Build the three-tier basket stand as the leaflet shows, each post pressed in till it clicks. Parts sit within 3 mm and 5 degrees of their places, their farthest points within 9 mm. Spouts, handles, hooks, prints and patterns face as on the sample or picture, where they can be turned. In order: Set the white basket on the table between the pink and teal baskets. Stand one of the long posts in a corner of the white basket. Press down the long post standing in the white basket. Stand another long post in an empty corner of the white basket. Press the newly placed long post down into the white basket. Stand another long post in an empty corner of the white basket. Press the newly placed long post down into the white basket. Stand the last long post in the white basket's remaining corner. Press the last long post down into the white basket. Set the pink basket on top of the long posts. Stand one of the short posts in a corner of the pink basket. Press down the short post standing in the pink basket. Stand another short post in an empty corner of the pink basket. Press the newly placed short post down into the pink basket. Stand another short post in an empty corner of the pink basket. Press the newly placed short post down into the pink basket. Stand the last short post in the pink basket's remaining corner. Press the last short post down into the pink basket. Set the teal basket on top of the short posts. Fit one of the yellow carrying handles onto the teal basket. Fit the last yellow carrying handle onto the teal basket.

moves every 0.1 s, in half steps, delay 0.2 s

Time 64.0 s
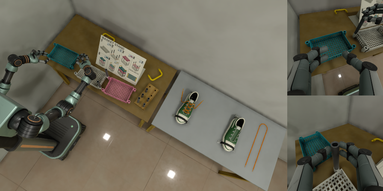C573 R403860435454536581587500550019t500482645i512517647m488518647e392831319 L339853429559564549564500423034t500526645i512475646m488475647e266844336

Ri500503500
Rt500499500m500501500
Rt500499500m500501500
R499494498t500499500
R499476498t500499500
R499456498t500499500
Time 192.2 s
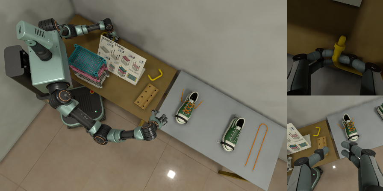C573 R554790303542574553571510430030t500476645i512523647m488523647e465793272 L466892502515599499406515531006t500515627i512491630m488491630e382832475

L449450489
L440454486500500500500
L448466486499502502500
L463476490
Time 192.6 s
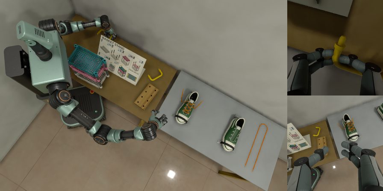C573 R554790303542574553571510430030t500476645i512523647m488523647e465793272 L458883500516599500406515530006t500515627i512491630m488491630e369826483

L483488495
L494494498
L498498499498500501500
hold
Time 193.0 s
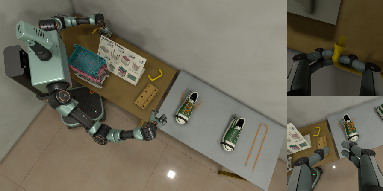C573 R554790303542574553571510430030t500476645i512523647m488523647e465793272 L452879498516599500406515531006t500515627i512491630m488491630e364822486

hold
hold
hold
hold
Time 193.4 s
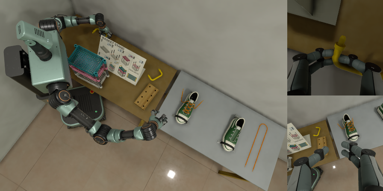C573 R554790303542574553571510430030t500476645i512523647m488523647e465793272 L452879498515599499406515531006t500515627i512491630m488491630e364822487

L498500501
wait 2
L498498499
hold
B500499502
B500496508
B499492517
